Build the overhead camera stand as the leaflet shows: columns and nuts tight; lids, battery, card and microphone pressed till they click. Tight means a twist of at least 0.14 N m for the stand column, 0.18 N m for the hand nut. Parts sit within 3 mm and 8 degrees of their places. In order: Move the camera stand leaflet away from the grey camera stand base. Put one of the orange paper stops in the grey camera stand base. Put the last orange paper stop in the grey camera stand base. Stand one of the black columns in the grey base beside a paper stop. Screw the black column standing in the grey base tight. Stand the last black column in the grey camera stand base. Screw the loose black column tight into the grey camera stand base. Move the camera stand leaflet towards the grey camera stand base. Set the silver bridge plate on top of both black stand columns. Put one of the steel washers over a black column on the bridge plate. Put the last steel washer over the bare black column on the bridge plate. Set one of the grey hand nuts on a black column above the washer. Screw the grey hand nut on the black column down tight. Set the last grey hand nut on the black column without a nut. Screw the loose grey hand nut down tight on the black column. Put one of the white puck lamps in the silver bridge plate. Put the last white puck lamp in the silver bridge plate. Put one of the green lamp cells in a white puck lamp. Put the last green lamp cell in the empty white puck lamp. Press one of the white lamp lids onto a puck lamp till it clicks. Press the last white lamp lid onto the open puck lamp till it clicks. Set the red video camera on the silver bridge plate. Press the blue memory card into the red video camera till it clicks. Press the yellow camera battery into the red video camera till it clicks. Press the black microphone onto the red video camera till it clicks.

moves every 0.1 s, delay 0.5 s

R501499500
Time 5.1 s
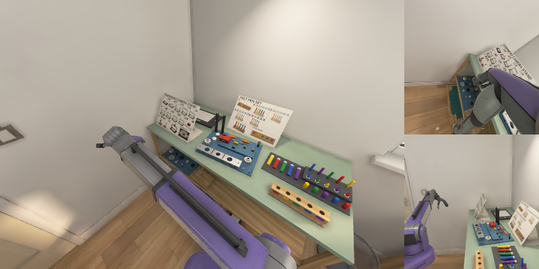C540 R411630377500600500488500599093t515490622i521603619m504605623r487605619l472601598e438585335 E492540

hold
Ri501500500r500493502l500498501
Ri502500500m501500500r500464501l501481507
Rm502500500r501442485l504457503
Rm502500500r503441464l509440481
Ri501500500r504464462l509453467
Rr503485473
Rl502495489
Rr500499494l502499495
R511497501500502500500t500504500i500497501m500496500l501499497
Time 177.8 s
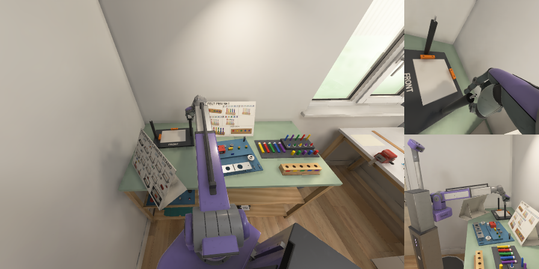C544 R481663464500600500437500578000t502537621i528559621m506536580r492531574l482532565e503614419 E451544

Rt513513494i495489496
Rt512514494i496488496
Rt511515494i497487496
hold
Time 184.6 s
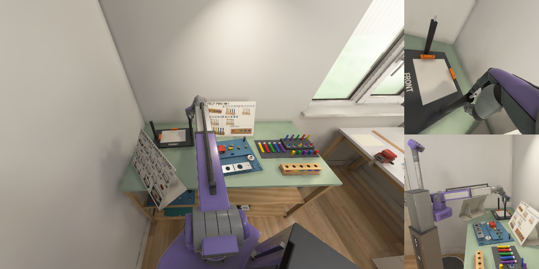C544 R481663464500600500437500578003t514532622i516564622m506535580r492531574l482532565e503614419 E451544

Rt487507500i512493500
Rt495509500i505492500
Rt505512499i497489498
Rt511514497i493486496
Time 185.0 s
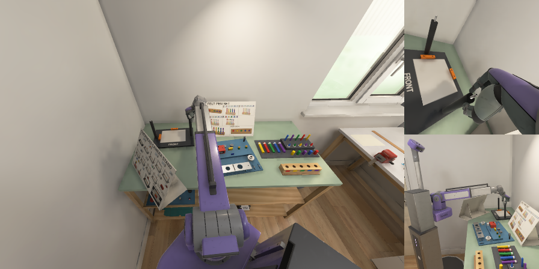C543 R476659464500600500437500578010t514528621i517570622m506535580r492531574l482532565e498610420 E451544

Rt513510498i494490497
hold
Rt512510497i495491497
Rt512511496
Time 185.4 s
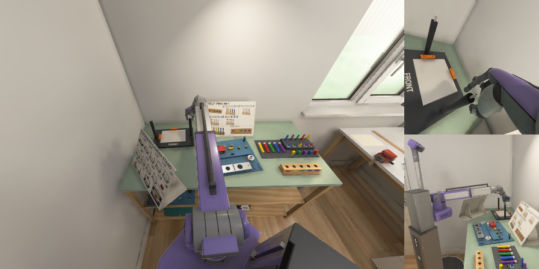C543 R476659464500600500437500578000t500536621i530562622m506535580r492531574l482532565e498610420 E451544

Rt513511495i495490496
Ri495489496
Rt512513494i494489496
Rt512515494i495488496
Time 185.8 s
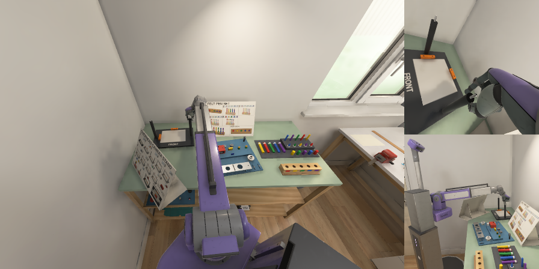C544 R481663464500600500437500578000t504536622i526560622m506536580r492531574l482532565e503614419 E451544

hold
Rt505500499i498502500
Rt503498499i499505500
Rt502496499i499506500
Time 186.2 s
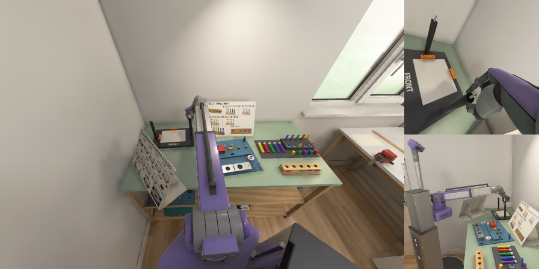C544 R481663464500600500437500578001t509533622i522563622m506535580r492531574l482532565e503614419 E451544

Rt499497500i501504500
Rt492499500i507501500
Rt486504500i512497500
Rt485507500i513494500
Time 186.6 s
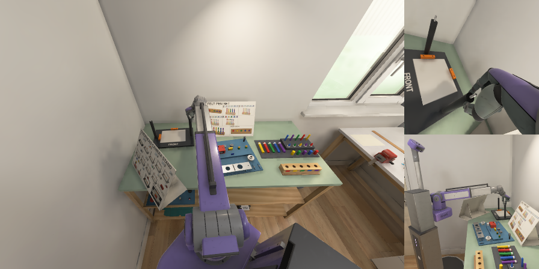C544 R481663464500600500437500578005t515531622i516566622m506535580r492531574l482532565e503614419 E451544

Rt492508500i508492500
Rt501510499i500490499
Rt509513498i495487497
Rt511514497i493486496
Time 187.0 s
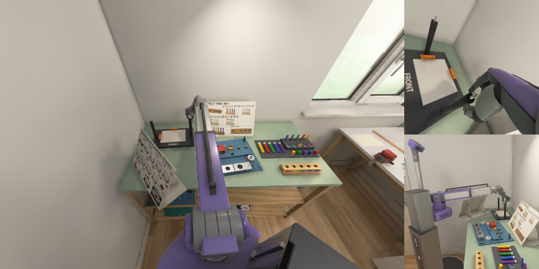C543 R476659464500600500437500578009t511528621i520570622m506535580r492531574l482532565e498610420 E451544

Rt512510498i495491497
Ri495492497
Rt513510497i495492497
Rt513511495i494491496
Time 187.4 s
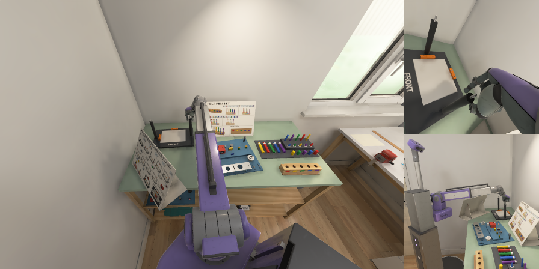C543 R476659464500600500437500578000t501537621i529559622m506535580r492531574l482532565e498610420 E451544

Rt513512495i494490496
Rt513513494i494489496
Rt512514494
Rt511515494i497487497
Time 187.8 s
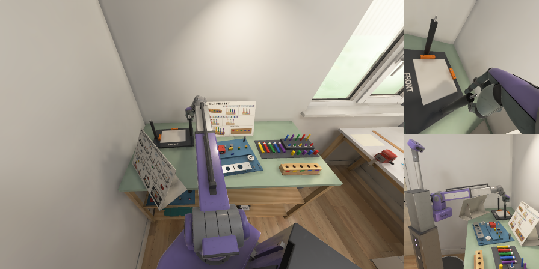C544 R481663464500600500437500578000t504537622i526560622m506536580r492531574l482532565e503614419 E451544

hold
Rt503499499i498503500
Rt502496499i499506500
Rt501496499
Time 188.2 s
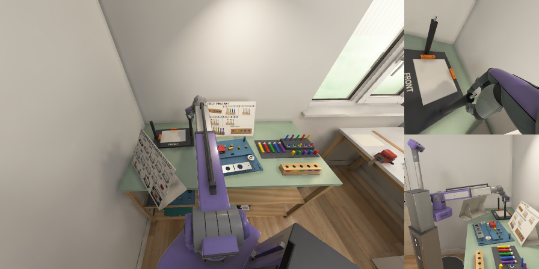C544 R481663464500600500437500578002t510533622i519564622m506535580r492531574l482532565e503614419 E451544

Rt495498500i505503500
Rt488502500i511499500
Rt485506500i514495500
Rt489508500i511493500
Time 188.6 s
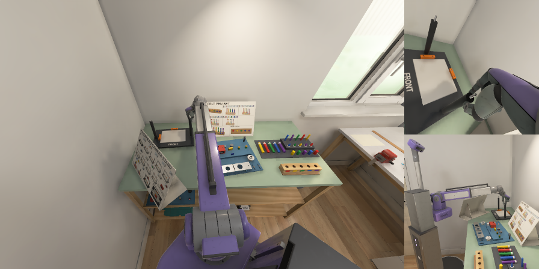C544 R481663464500600500437500578005t515531622i515566622m506535580r492531574l482532565e503614419 E451544

Rt497509499i503491499
Rt506512499i496488498
Rt511514497i493486496
Rt512510498i495491497
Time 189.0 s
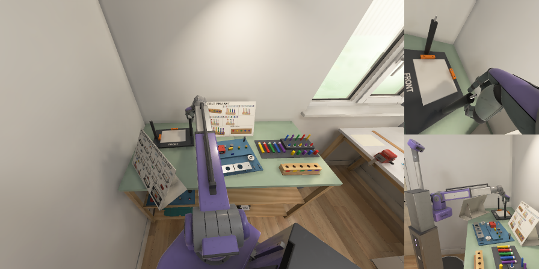C543 R476659464500600500437500578008t508529621i523569622m506535580r492531574l482532565e498610420 E451544

Ri495492497
Rt512510497i495492497
Rt512510496i494491496
Rt513511495i494490496
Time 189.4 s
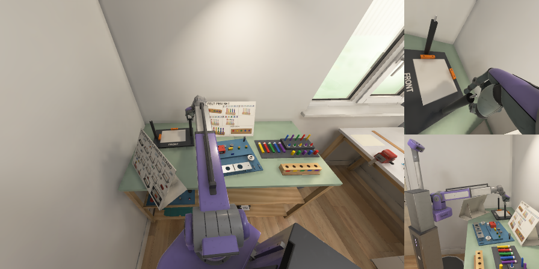C544 R481663464500600500437500578000t502537621i528559622m506535580r492531574l482532565e503614419 E451544

Rt513512495i494489496
Rt512514494i495488496
Rt512515494
hold
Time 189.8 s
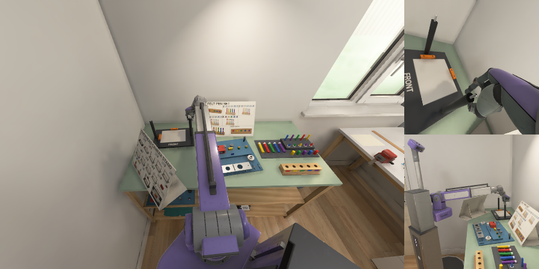C544 R481663464500600500437500578000t504536622i526561622m506535580r492531574l482532565e503614419 E451544

Rt504500499i498502500
Rt503497499i499505500
Rt502496499i499506500
Rt498498500i502504500
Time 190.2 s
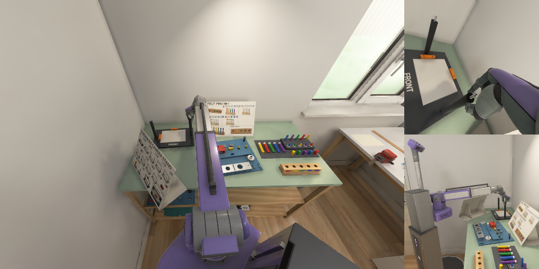C544 R481663464500600500437500578002t511532622i517564622m506535580r492531574l482532565e503614419 E451544

Rt490500500i508501500
Rt485504500i513496500
Rt486507500i513493500
Rt494509500i507492500
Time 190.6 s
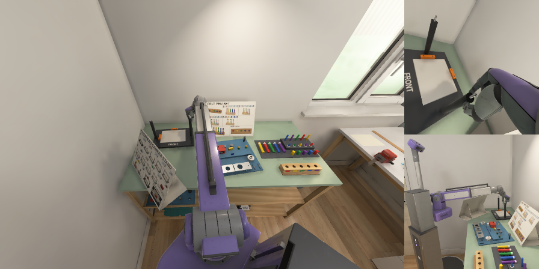C544 R481663464500600500437500578007t516530621i515567622m506535580r492531574l482532565e503614419 E451544

Rt503511499i499490499
Rt510514498i494486497
Rt511514497i493487496
Rt512510498i495491497
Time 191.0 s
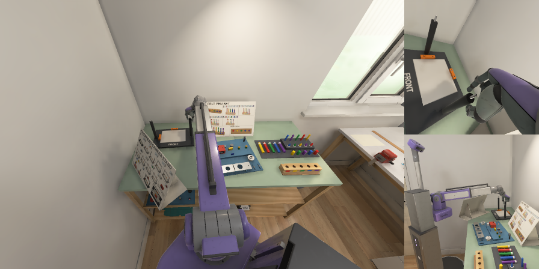C543 R476659464500600500437500578006t504530621i526568622m506535580r492531574l482532565e498610420 E451544

Rt512510497i495492497
Rt513510496i495492496
Rt513511495i494491496
Rt513512495i494490496
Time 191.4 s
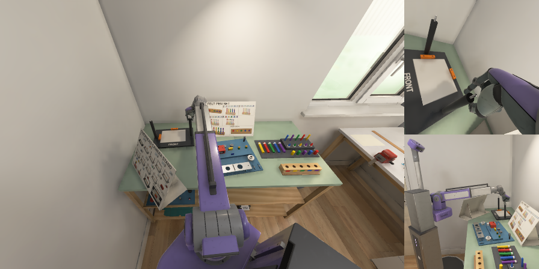C544 R481663464500600500437500578000t502537622i528558622m506536580r492531574l482532565e503614419 E451544

Rt512513494i494489496
Rt512514494i495488496
hold
Rt509516494i500487497
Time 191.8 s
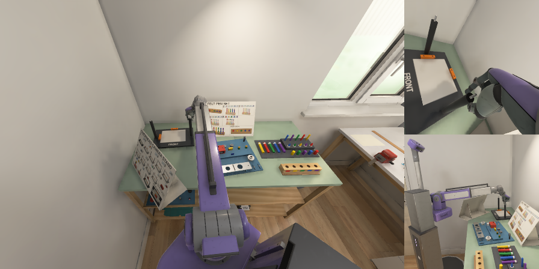C544 R481663464500600500437500578000t505536622i525561622m506535580r492531574l482532565e503614419 E451544

R500499499t503499499i499504500
Rt502496499i499506500
Rt500496499i500506500
Rt493498500i505503500
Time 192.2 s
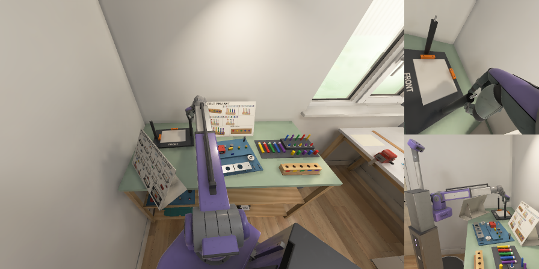C544 R481663464500600500437500578003t513532622i517564622m506535580r492531574l482532565e503614419 E451544

Rt487503500i511498500
Rt485507500i514494500
Rt490508500i510492500
Rt499510499i502491499
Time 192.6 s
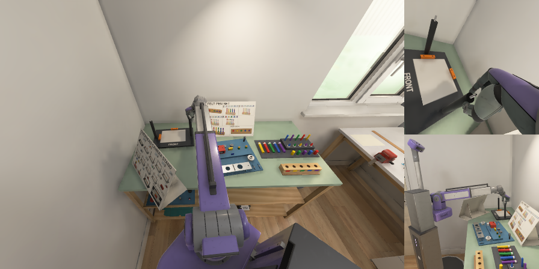C544 R481663464500600500437500578008t516529621i515568622m506535580r492531574l482532565e503614419 E451544

Rt508512498i495487497
Rt511514497i492486496
Rt512510499i495491498
Rt512510498i495492498
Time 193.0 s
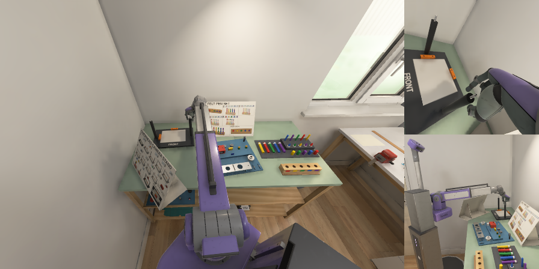C543 R476659464500600500437500578003t502532621i529566622m506535580r492531574l482532565e498610420 E451544

Rt512510497i495491497
Rt513511496
Rt513511495i494490496
Rt513512495
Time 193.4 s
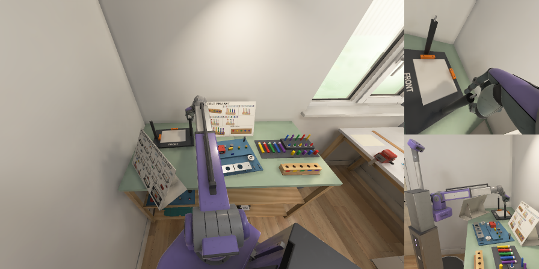C544 R481663464500600500437500578000t502537621i527559621m506535580r492531574l482532565e503614419 E451544

Rt513514494i495488496
Ri497487496
Rt509516493
Rt504499499i498503500
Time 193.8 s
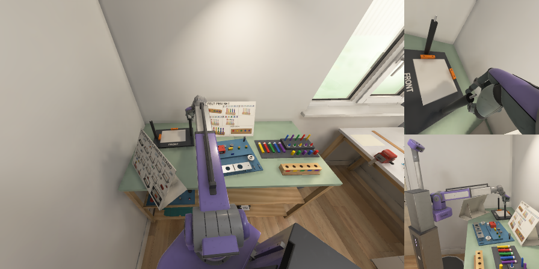C544 R481663464500600500437500578000t505535622i524562622m506535580r492531574l482532565e503614419 E451544

Rt503496499i499506500
Rt502496499i499506500
Rt496498500i503504500
Rt489501500i509500500
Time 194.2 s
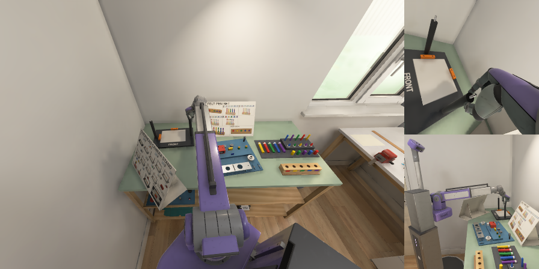C544 R481663464500600500437500578003t514532622i517564622m506535580r492531574l482532565e503614419 E451544

Rt485505500i514495500
Rt487507500i513493500
Rt495509500i505491500
Rt504512499i497489498
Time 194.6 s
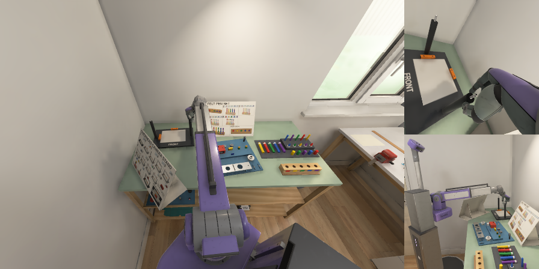C544 R481663464500600500437500578009t517529621i515570622m506535580r492531574l482532565e503614419 E451544

Rt510514497i492486496
Rt513510498i494490497
hold
Rt512510497i495492497
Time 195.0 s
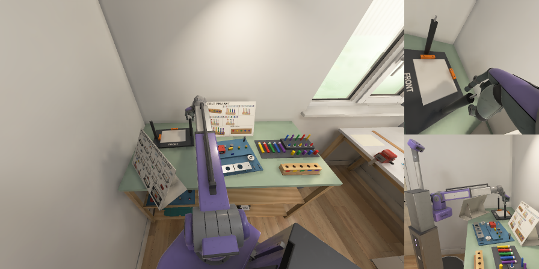C543 R476659464500600500437500578002t500533621i531565622m506535580r492531574l482532565e498610420 E451544

Rt512510496
Rt512511495i494490496
Rt513512495i495489496
Rt513513494i495488496
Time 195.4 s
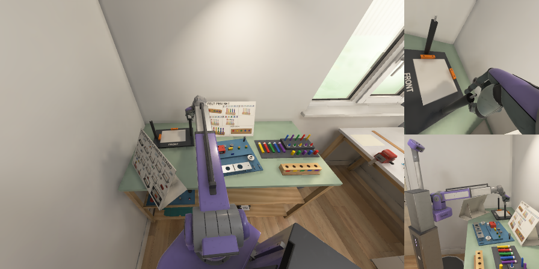C543 R476659464500600500437500578000t503537622i527559622m506536580r492531574l482532565e498610420 E451544

Rt512515494i496488496
Rt511516494
Rt504500499i497502500
Rt503498499i499504500
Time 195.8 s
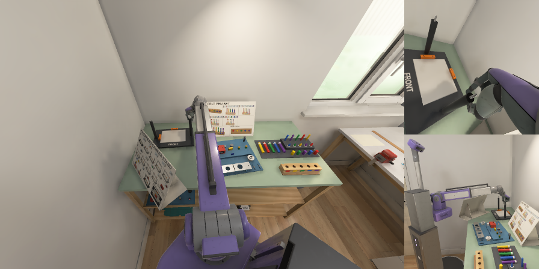C544 R481663464500600500437500578000t507534622i523562622m506535580r492531574l482532565e503614419 E451544

Rt502496499i499506500
Rt499497500i501504500
Rt492499500i507502500
Rt486504500i512497500
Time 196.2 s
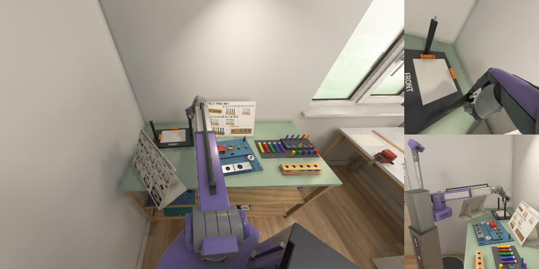C544 R481663464500600500437500578003t515532622i516565622m506535580r492531574l482532565e503614419 E451544

Rt485507500i513493500
Rt492508500i508492500
Rt501510499i500490499
Rt509513498i494487497
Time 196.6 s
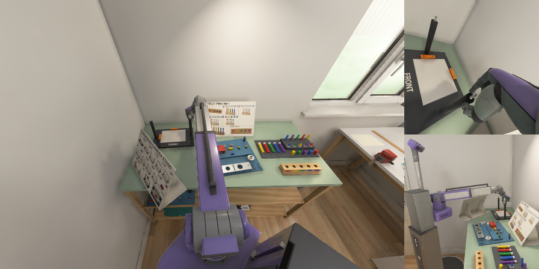C543 R476659464500600500437500578010t515528621i516570622m506535580r492531574l482532565e498610420 E451544

Rt511514497i493486496
Rt512510498i495491497
hold
Rt512510497i495492497
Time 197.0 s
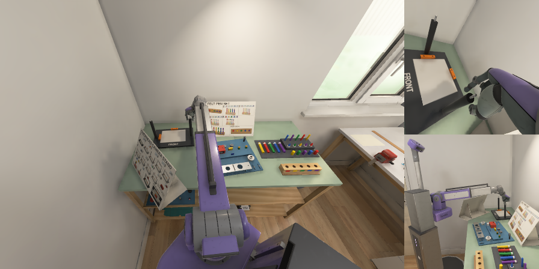C543 R476659464500600500437500578000t500535621i530563622m506535580r492531574l482532565e498610420 E451544

Rt513511495i495491496
Rt513511495i494490496
Rt513512494i494489496
Rt512514494i495488496
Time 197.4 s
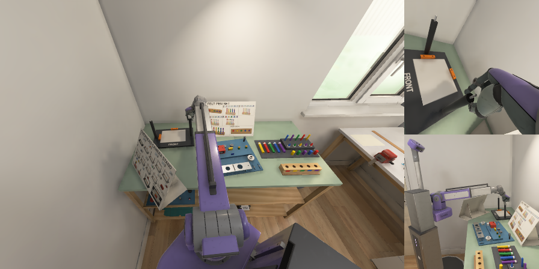C543 R476659464500600500437500578000t503537622i527559622m506536580r492531574l482532565e498610420 E451544

Rt511515494i497487496
hold
Rt504499499i498503500
Rt503496499i499506500
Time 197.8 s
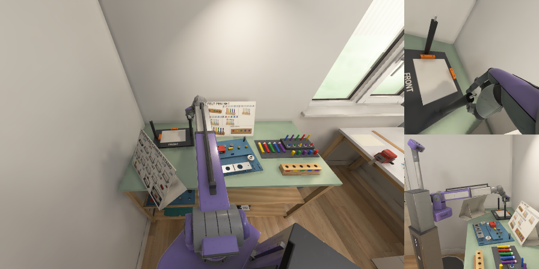C544 R481663464500600500437500578000t508534622i522563622m506535580r492531574l482532565e503614419 E451544

Rt501496499
Rt495498500i504503500
R500500500t488502500i511499500
Rt485506500i514495500
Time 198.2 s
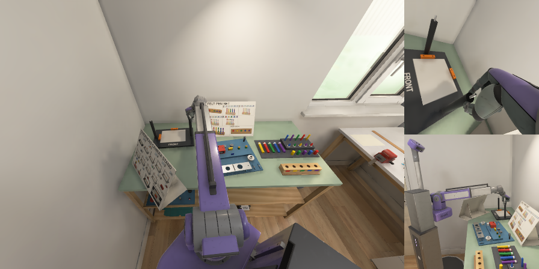C544 R481663464500600500437500578003t515532622i516565622m506535580r492531574l482532565e503614419 E451544

Rt489508500i511493500
Rt497509500i503491500
Rt506512499i496488498
Rt511514497i493486496
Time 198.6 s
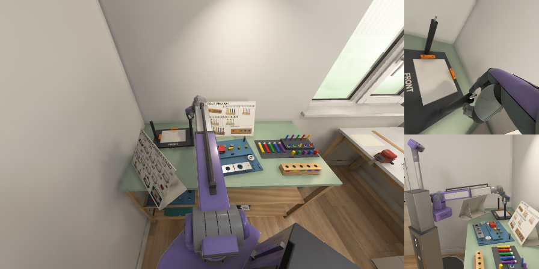C543 R476659464500600500437500578010t513528621i518570622m506535580r492531574l482532565e498610420 E451544

Rt512510498i494491497
hold
Rt512510497
Rt512511496i495491497
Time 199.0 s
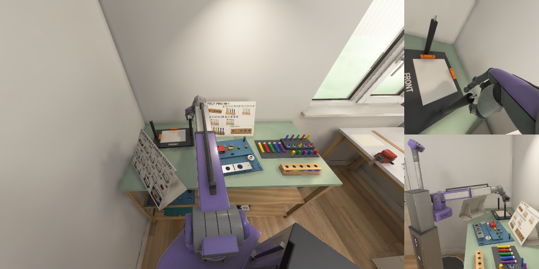C543 R476659465500600500437500578000t501536621i530561622m506535580r492531574l482532565e498610420 E451544

R500499499t513512495i494490496
Rt513512495i494490496
Rt512514494i495488496
Rt511515493
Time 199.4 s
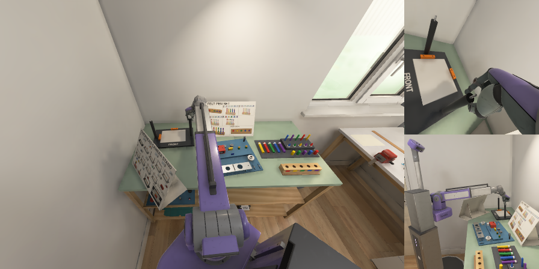C544 R481663464500600500437500578000t504536622i526560622m506535580r492531574l482532565e503614420 E451544

Rt510516493
Rt504500499i498502500
Rt503497499i498505500
Rt502496499i498506500
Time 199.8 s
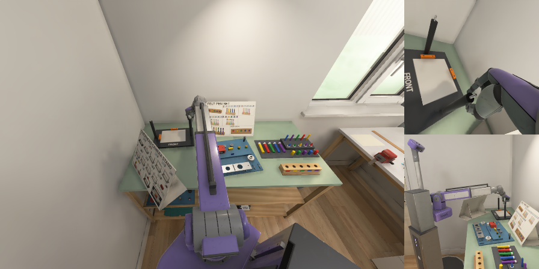C544 R481663464500600500437500578001t510533622i520563622m506535580r492531574l482532565e503614419 E451544

R500499499t498498500i502504500
Rt491500500i509501500
Rt485505500i513496500
Rt486508500i513493500
